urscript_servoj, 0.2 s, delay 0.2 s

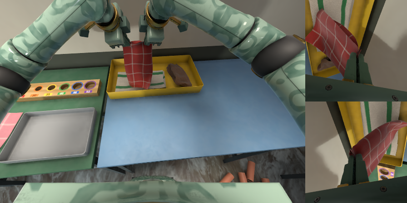R joints 93 12 -70 85 88 -98 -1, 613 21 1072, 52 26 -81, -83 -8 -56, 3. L joints 83 27 -57 100 89 -111 7, 607 101 1071, 56 -17 -81, 82 7 56, 3. Torso joints 298. Base. Camera 154 0 1322, 57 0 -82, 0 -100 0
servoj([1.6256, 0.2164, -1.2191, 1.4878, 1.5407, -1.7177, -0.0138]) # right
rq_move(249) # right
servoj([1.4502, 0.4741, -0.9943, 1.7436, 1.5525, -1.9413, 0.1139]) # left
rq_move(249) # left
set_torso([0.298])
set_base([0.000, 0.000, 0.0000])

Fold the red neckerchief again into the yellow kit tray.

servoj([1.5095, 0.1779, -1.2413, 1.3489, 1.3067, -1.5069, -0.1834]) # right
rq_move(255) # right
servoj([1.3155, 0.4476, -0.9963, 1.6284, 1.2718, -1.6988, -0.0902]) # left
rq_move(255) # left
set_base([0.000, 0.000, -0.0002])
